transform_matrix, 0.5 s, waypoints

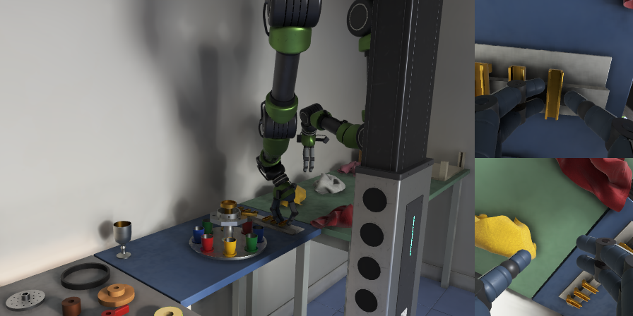R 389 -377 1003, 0 0 -100, -65 76 0, 47, tips 0 -33 146, 12 31 147, -12 31 147. L 344 -162 835, 0 -8 -100, -100 0 0, 20, tips 0 19 146, 12 -18 147, -12 -17 146. Base. Camera -530 1118 1410, 64 -74 -21, -75 -66 1
right matrix: -0.762 -0.647 -0.001 0.389 -0.647 0.762 -0.002 -0.377 0.002 -0.001 -1.000 1.003; gripper: 0.047; thumb: 0.000 -0.033 0.146; index: 0.012 0.031 0.147; middle: -0.012 0.031 0.147
left matrix: -0.001 -1.000 0.002 0.344 -0.997 0.001 -0.078 -0.162 0.078 -0.002 -0.997 0.835; gripper: 0.020; thumb: 0.000 0.019 0.146; index: 0.012 -0.018 0.147; middle: -0.012 -0.017 0.146
base: 0.000 0.000 0.000

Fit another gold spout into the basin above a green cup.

right matrix: -0.762 -0.647 -0.002 0.389 -0.647 0.762 -0.002 -0.377 0.003 -0.001 -1.000 1.003; index: 0.012 0.032 0.147
left matrix: -0.001 -1.000 0.001 0.344 -0.997 0.001 -0.077 -0.162 0.077 -0.001 -0.997 0.833; gripper: 0.000; thumb: 0.000 0.013 0.145; index: 0.012 -0.011 0.147; middle: -0.012 -0.012 0.147
